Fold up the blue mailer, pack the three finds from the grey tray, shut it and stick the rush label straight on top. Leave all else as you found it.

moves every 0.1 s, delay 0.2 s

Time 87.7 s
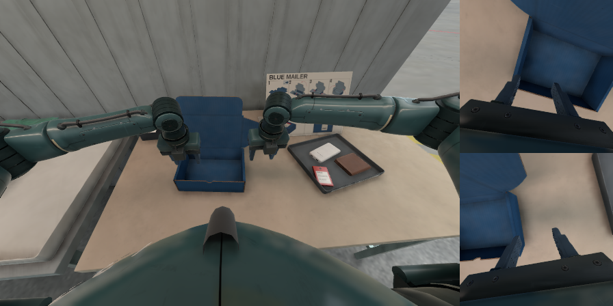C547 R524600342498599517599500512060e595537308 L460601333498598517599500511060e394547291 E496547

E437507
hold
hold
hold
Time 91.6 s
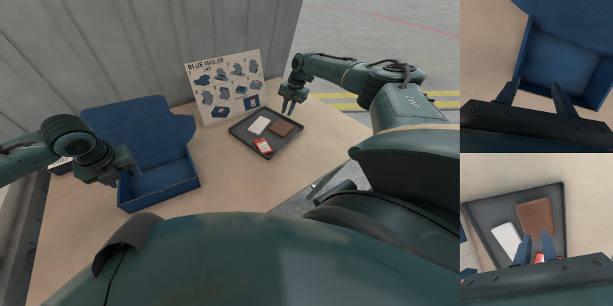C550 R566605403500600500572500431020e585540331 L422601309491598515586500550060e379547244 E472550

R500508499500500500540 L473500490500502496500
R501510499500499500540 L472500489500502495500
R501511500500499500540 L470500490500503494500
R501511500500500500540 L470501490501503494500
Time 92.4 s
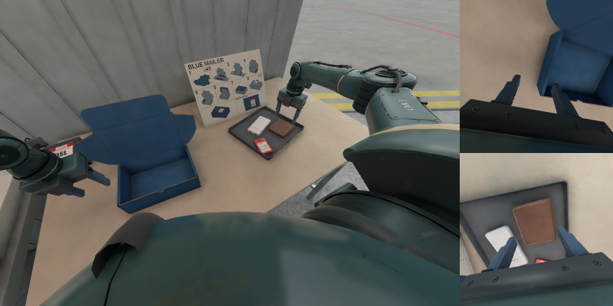C549 R567613403500600500573500431084e584542331 L400601301505598517589488544060e372546223 E472550

R501510500 L470500490500502495500
R501512500 L473500490500502495500
R501519500 L484500494
R500526500 L494500498
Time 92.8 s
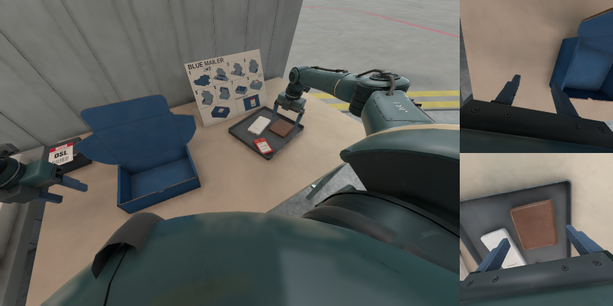C550 R567617403500600500573500432107e583544332 L387601297514598516589481540060e371546214 E472550

R500526500
R500521500
R499512500
hold
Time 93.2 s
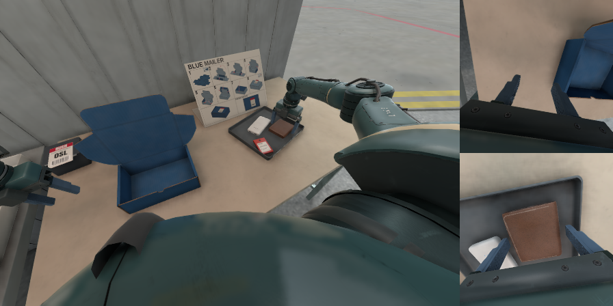C550 R567628403500600500573500432107e580549332 L384601296515597516589479540060e371545212 E472550

R500500500
R501499500500500500479
hold
R500500500
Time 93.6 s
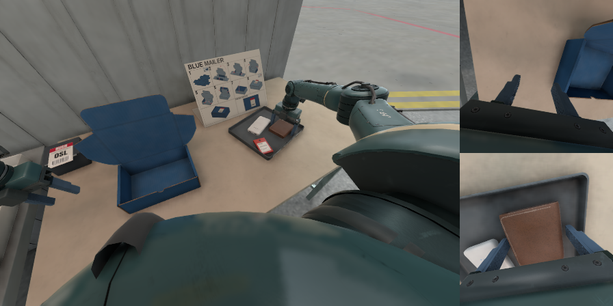C550 R567630403500600500573500432106e579551333 L384601296515597516589479540060e371545212 E472550

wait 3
R500500500500500500496
hold
L500499500
hold
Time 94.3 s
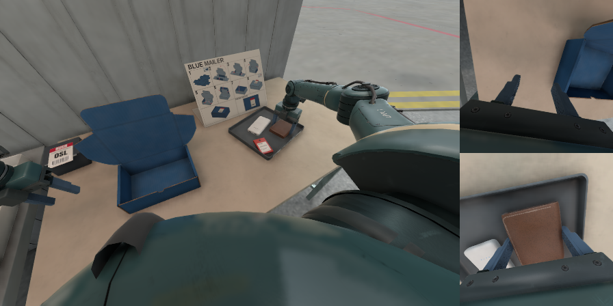C550 R567629403500600500573500432089e579551333 L384601296515597516589479540060e371545212 E472550

hold
hold
R500488500
R500474500
R500461500e512478499
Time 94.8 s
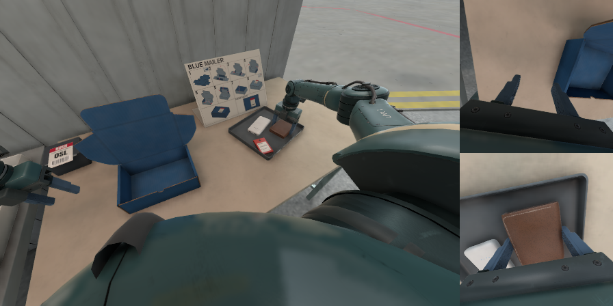C550 R567629403500600500573500432089e579551333 L384601296515598516589479540060e371545212 E472550

R499453500
R495450496500498500500
R489455490500496500500
R478471480499493500500
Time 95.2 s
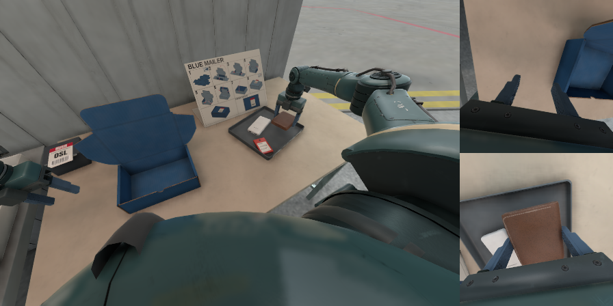C550 R567614403500600500573500432089e584542331 L384600296515598516589479540060e371545212 E472550

R467487470499490500500
R461496466500488500500
R460499465500488500500
R461500465499488500500e503498498
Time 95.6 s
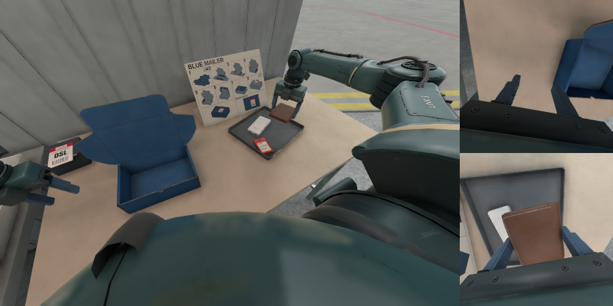C550 R558601394500600500580500440089e591537328 L384600296515598516589479540060e371545212 E472550

R460500464499488500500e499497501
R460500465499487501500e496498503
R460500465500487501500e493499505
R461500465500488500500
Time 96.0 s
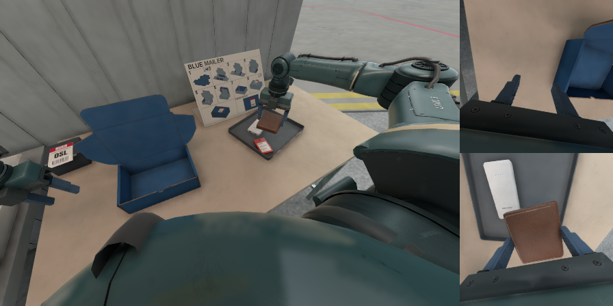C550 R538600377500600500591500457089e592536327 L384600296515598516589479540060e371545212 E472550

R460499465500488500500
R459499467499488500500
R458499470499488500500
R455500474499487500500e471499515
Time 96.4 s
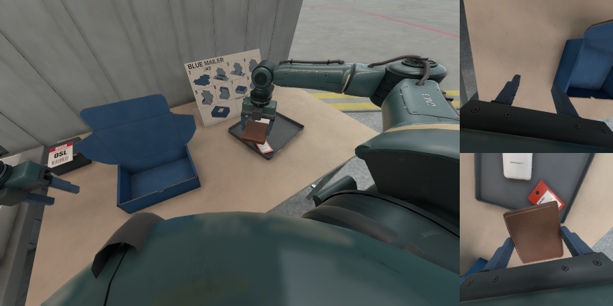C550 R523600364500600501596500473089e589536329 L384600296515598516589479540060e371545212 E472550

R452500479500487501500e463498516
R451499482500488501500
R450499484500488500500
R450499484500487500500
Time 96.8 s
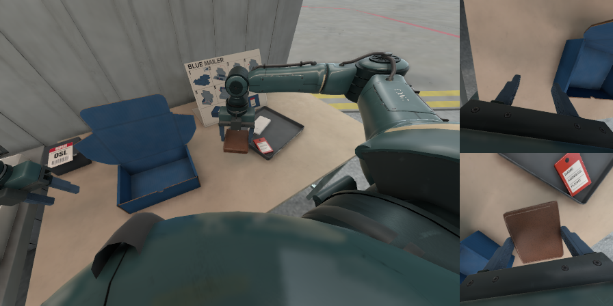C550 R503600352500600500600500492089e575537336 L384600296515598516589480540060e371545212 E472550

R450499484500487501500
R450499484500487501500e452500504
R450499484500488500500e452497501
R449499484500488500500 Le499495500
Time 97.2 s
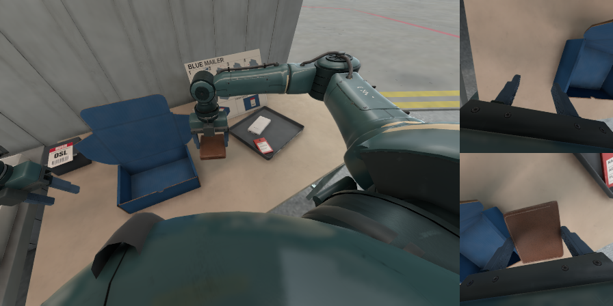C550 R481600345500600500599500511089e555538340 L384600296515598516589480540060e371545212 E472550

R449500484500487501500
R450500485500487501500
R454505486500488501500
R468522489500492501500
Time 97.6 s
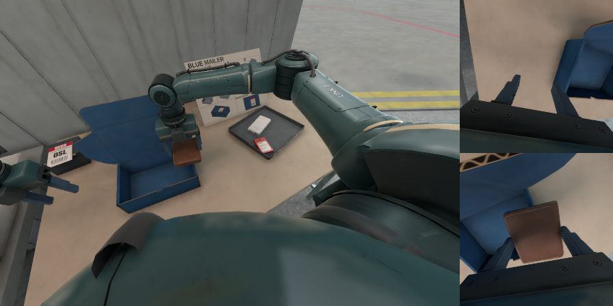C550 R459599338500600500595500530089e533537339 L384600296515597516589479540060e370543212 E472550

R484541495
R495548499500499500500e491524493
R500546500e495521494
R501535500e499515496
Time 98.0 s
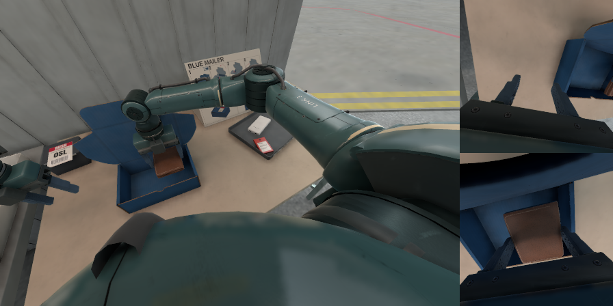C549 R444608333500600500591500541089e518543334 L384600296515597516589479540060e370543212 E472550

R501525499
R500519500
R500516500500500501515
R500509500
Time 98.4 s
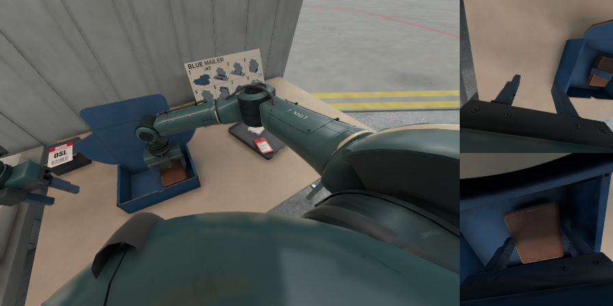C550 R444625333500600500591500542089e516551332 L384600296515598516589479540060e370544212 E472550

R501503500500500500500
hold
R500498500
R500486500
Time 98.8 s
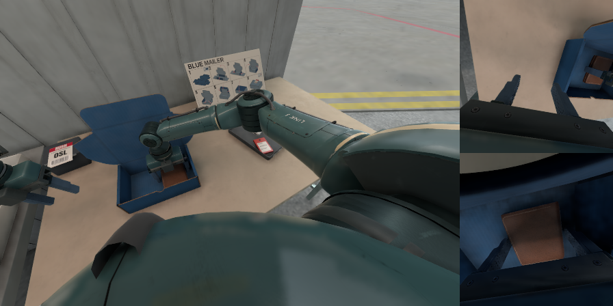C550 R444629333500600500591500542104e516554331 L384600296515597516589479540060e370544212 E472550

R500473501
R500462501
R501457500500500500474
R507454503e509474508
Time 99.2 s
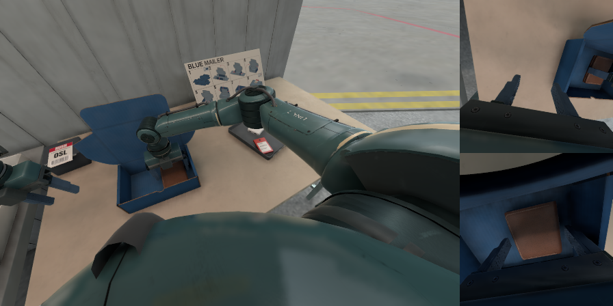C550 R444623333500600500591500542104e517551332 L384600296515597516589479540060e370544212 E472550

R515458507e515476509
R529475513500501499500e530484511
R542494518e542493512
R548503520499501500500
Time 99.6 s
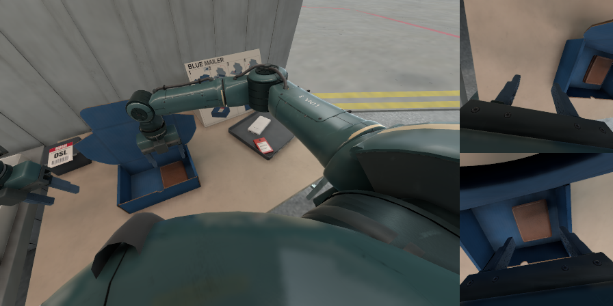C549 R447604335499600500591500542081e522541336 L384600296515597516589479540060e370544212 E472550

R548503520499501500500
R548503520500502500500
R548504520
R548504521500501499500e542496498
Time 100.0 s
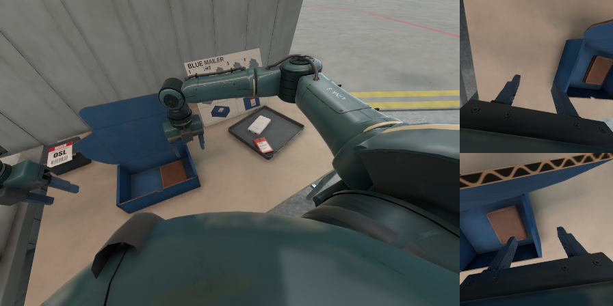C550 R467603343499600500591501540078e541539340 L384600296515597516589479540060e370543212 E472550

R548503521500501499500
R547502520500502500500
R548503520
R548503521500501499500
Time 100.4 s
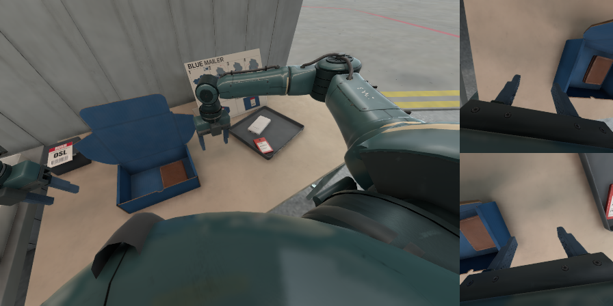C550 R488604352500600500592500539078e561538339 L384600296515597516589479540060e370543212 E472550

R547504520500501499500
R547503520500502500500e533496486
R548503520
R548503520500501500500
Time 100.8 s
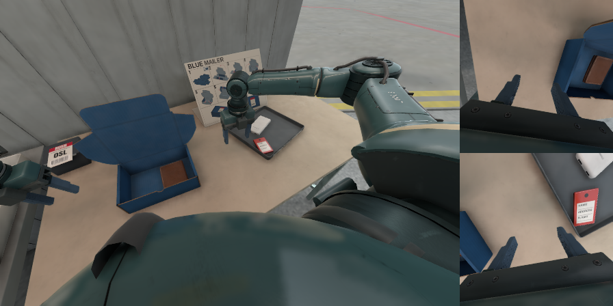C550 R509606361500600500593500537078e578539335 L384600296515597516589479540060e370543212 E472550

R547503520500501499500
R544503520500502499500
R539503517
R524501510
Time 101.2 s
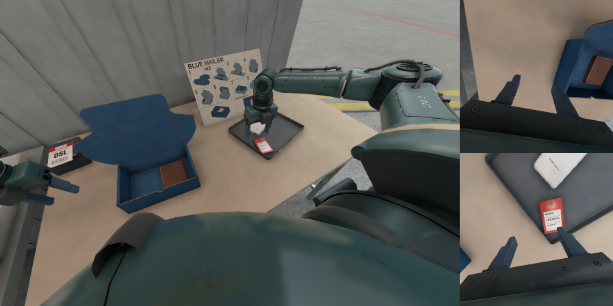C550 R530607370500600500594500535078e591538328 L384600296515597516589479540060e370544212 E472550

R508500504500500500500
hold
hold
R500500499
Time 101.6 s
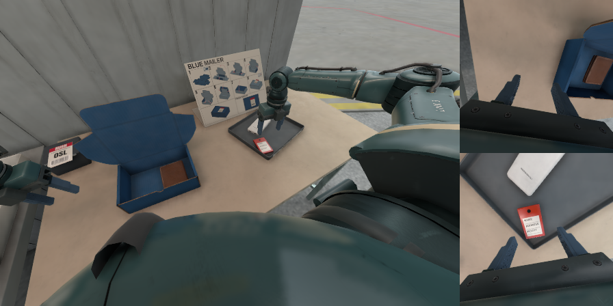C550 R541608375500600500594500534078e595538325 L384600296515597516589479540060e370544212 E472550

hold
R498506502503500501500
R495515506508501503500
R493523509511501504500
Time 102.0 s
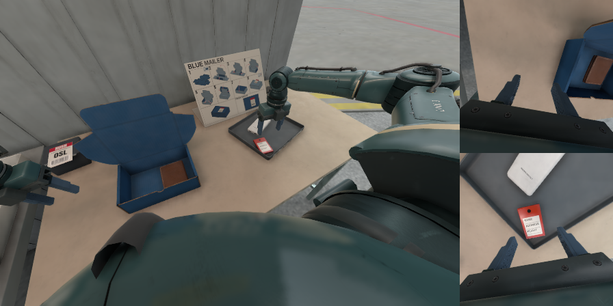C550 R541608375500600501594500534078e595539325 L384600296515597516589479540060e370544212 E472550

R492528510513501505500
R492530508511500504500e498506501
R496527505
R498522503
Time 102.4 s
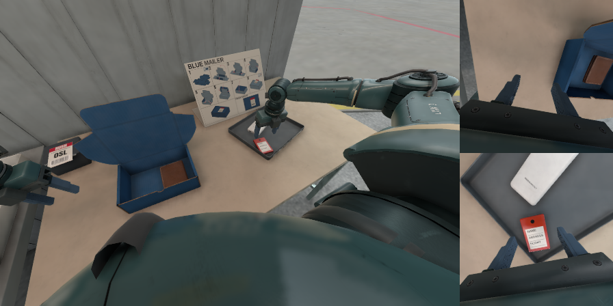C550 R538617378495599515594500533078e596541324 L384600296515597516589479540060e370544212 E472550

R500519501
R500513500
hold
hold
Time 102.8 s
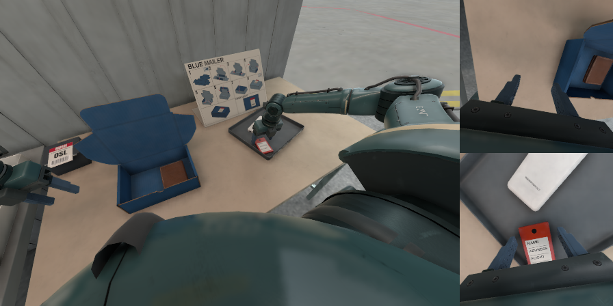C550 R537627379493598519594500533078e594544325 L384600296515598516589479540060e370544212 E472550

R500500500500500500477
hold
hold
hold
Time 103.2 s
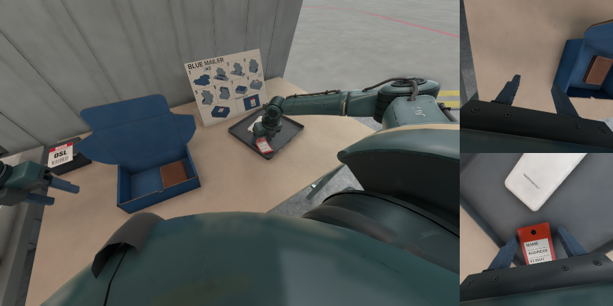C550 R537629379493598519594500533075e594544325 L384600296515597516589479540060e370544212 E472550

hold
hold
R500500500500500500492
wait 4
R500487500
R500474499
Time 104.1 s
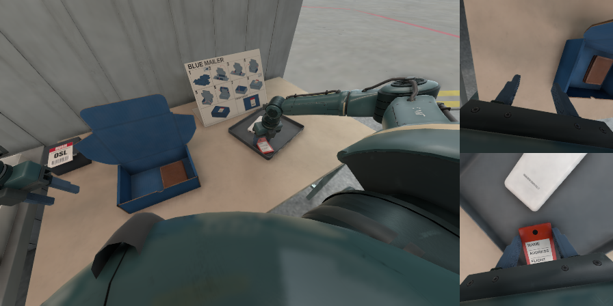C550 R537629379493598519594500533059e594544325 L384600296515597516589479540060e370544212 E472550

R501461497
R501454495
R496452492
R487456489
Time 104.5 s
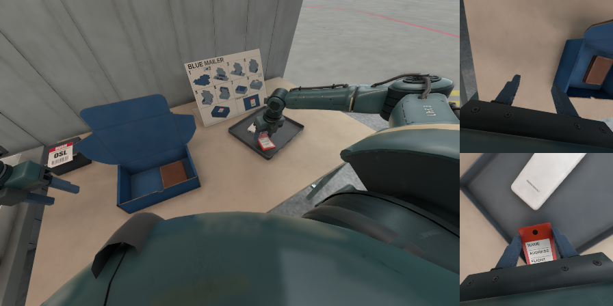C550 R537619379493598520594500533059e597541323 L384600296515597516589479540060e370544212 E472550

R472471486500499500500e492491508
R458488482
R451497481500499499500
R450500481500498500500
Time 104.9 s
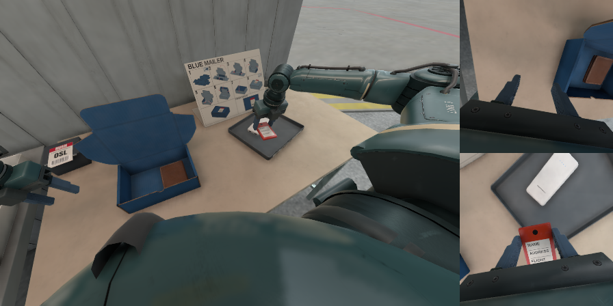C549 R531601374493598520594500533059e597537323 L384600296515598516589479540060e370544212 E472550

R451500481
R451500480500498500500
R451499480e462500517
R451499481500499501500e460498514 Le500501499
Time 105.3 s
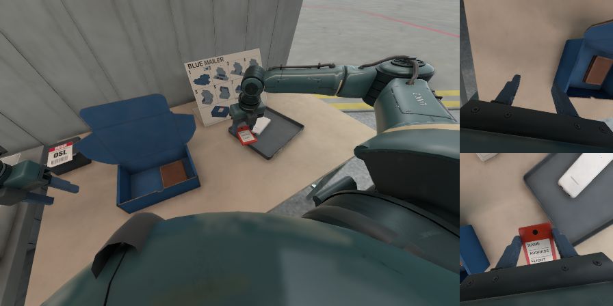C550 R510600365493598520594500535059e584537332 L384600296515598516589479540060e370543212 E472550

R451500481500499501500e457499513
R451500481500498500500e454500511
R450498481500498500500 Le500500500
R451498481
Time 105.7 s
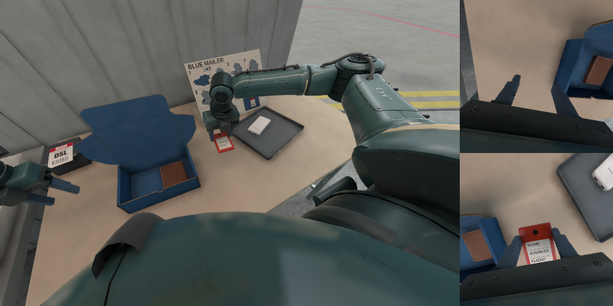C549 R488600357492598519593500537059e566537339 L384600296515598516589480540060e370544212 E472550

R451499481500498501500
R451501481
R450499481500498500500
R452501481
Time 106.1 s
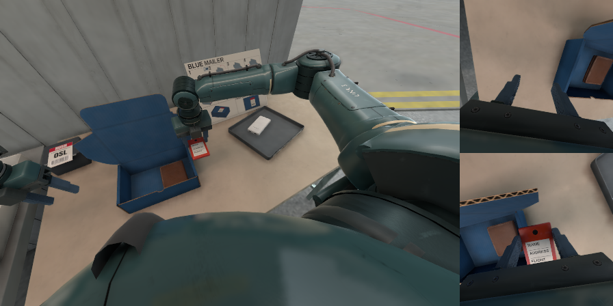C549 R466599348492598519592500540059e545537341 L384600296515598516589479540060e370544212 E472550

R457510483500499501500
R465521486500499501500
R480534492
R494542497e491520494
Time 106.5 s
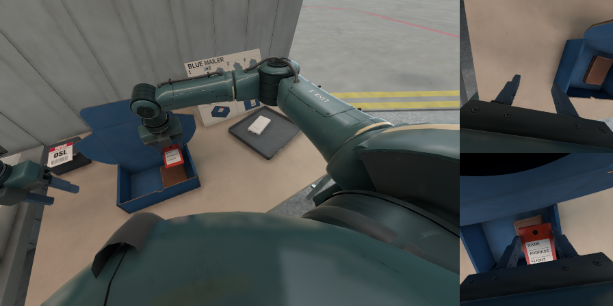C549 R446601340492598519591500541059e524540337 L384600296515598516589479540060e370544212 E472550

R501538500e497518496
R501528500e499513497
R500521500
R500517501500500500512
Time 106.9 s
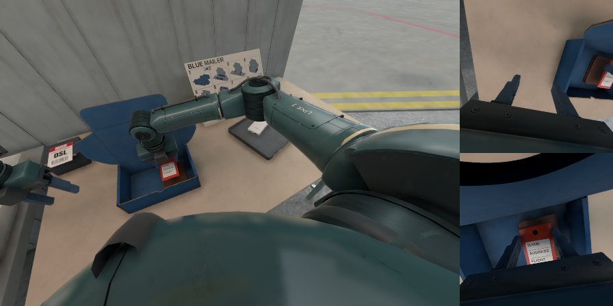C550 R440617338491598519591500542059e518548333 L384600296515598516589479540060e370544212 E472550

R501510500
hold
hold
R500498500
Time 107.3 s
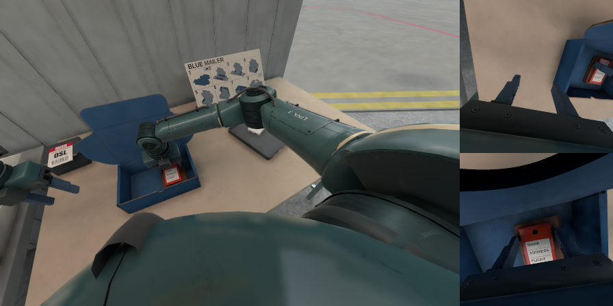C550 R440624338491598519591500542071e517552332 L384600296515598516589479540060e370544212 E472550

R500486500
R500471501
R501457501
R504451501500501500519e507473507
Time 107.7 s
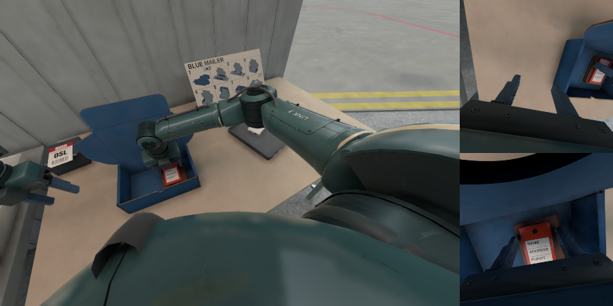C550 R441620338491598519591500542071e518549333 L384600296515597516589479540060e370544212 E472550

R517455503500504500500e516474509
R532462506500507499500e528479511
R543469508500510499500e538482511 Le500502500
R547475508500511500500e543486511
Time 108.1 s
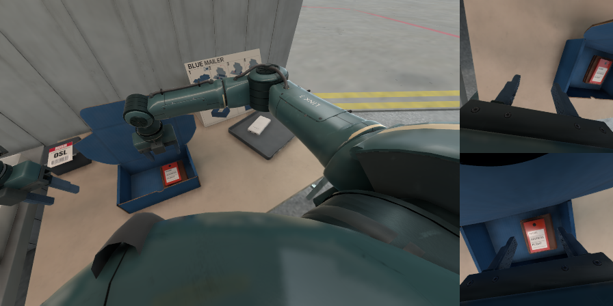C550 R444603339491598519592500540083e523541336 L384600296515597516589479540060e371544212 E472550

R549478510500511500500e546488507
R549481513500512499500e545490504 Le500499500
R547490521500513499500e542495501
R545499528500514499500e541500498
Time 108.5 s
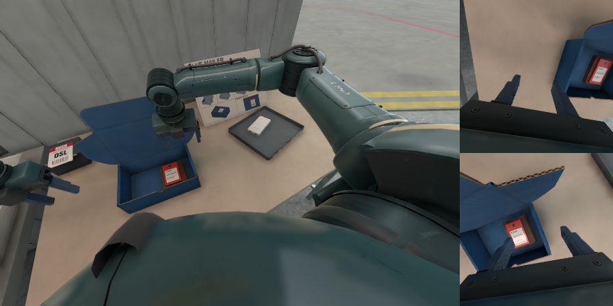C550 R464591342494598520597501525090e541534340 L384601296515597516589479540060e370544212 E472550

R542507534499514500500e537503497 Le500502501
R539512537499514500500e531506496
R538513538500513499500e528504495
R539515537500513499500e524506495
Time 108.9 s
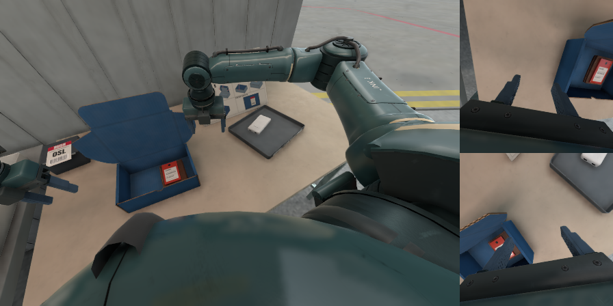C550 R483588354499598520600500505090e559532340 L384599295515598516589479540060e370544212 E472550

R537513537501513500500e522505494
R538514537501514500500e517505495
R538514537500514500500
R538513537500513500500
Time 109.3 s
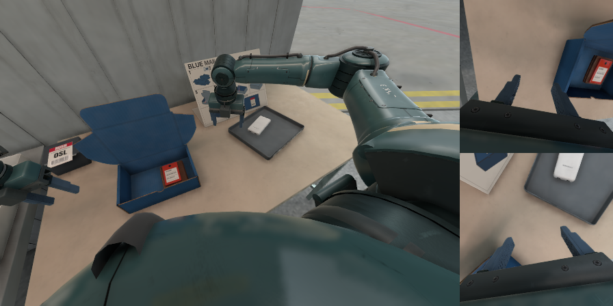C550 R502595372503598520598500482090e572536337 L384600296515597516589479540060e370544212 E472550

R537513537500513500500
R537513537500513499500
R537513537501513499500
R536513536501513500500e496503502
